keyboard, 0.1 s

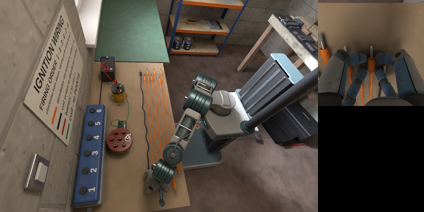R 102 877 121, 0 100 -1, -79 0 61, 33, tips 0 -26 158, 26 0 157, 0 27 158, -26 0 157. Base. Camera 1715, 11 83 55, 99 -14 0

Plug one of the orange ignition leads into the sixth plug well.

> a1 w5
